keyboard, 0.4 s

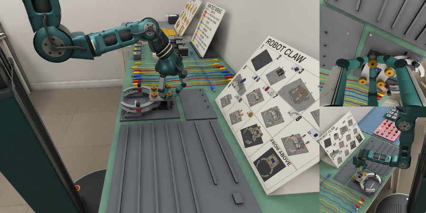R 27 378 608, 0 100 -1, -100 0 6, 25, tips 0 -21 152, 18 10 152, -18 11 152. Base. Camera 446, -1 58 81, 100 2 0

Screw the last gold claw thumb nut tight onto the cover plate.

> d1 e1 x22 thumb 0 15 -8 index -21 -12 -12 middle 21 -12 -13
